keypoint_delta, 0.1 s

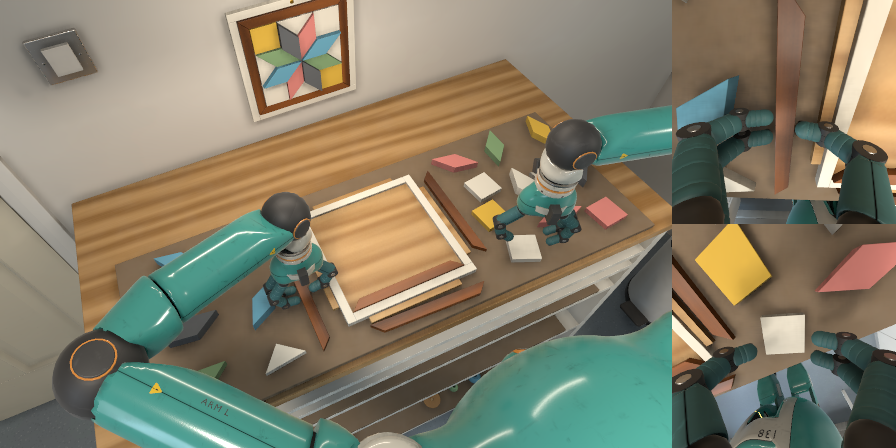R 311 724 482, 0 100 -1, 100 0 -2, 55, tips 0 -37 134, 12 35 135, -12 36 135. L -104 762 399, 0 100 -1, 92 1 39, 21, tips 0 20 129, 12 -18 131, -12 -18 131. Base. Camera 778, -5 81 59, 100 6 0

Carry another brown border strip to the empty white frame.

R500500500496500500505500500t500501500i500500500m500500500 L500500500491500496509500504t500494500i500505500m500505500 B500500500
